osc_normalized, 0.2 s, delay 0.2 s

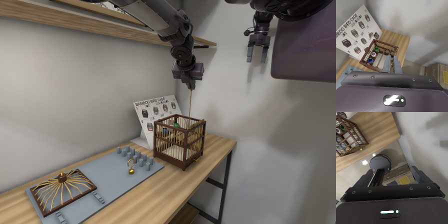R 439 -313 528, 0 0 -100, 0 -100 0, 110. L 446 99 406, 46 -59 -66, -79 -61 0, 7. Base. Camera -112 544 487, 83 -50 -27, -51 -86 4

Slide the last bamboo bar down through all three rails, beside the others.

[0.000, 0.000, 0.000, 0.000, 0.000, 0.000, -1.00, 0.004, -0.007, -0.037, 0.000, 0.000, 0.000, 0.92, 0.000, 0.000, 0.000]
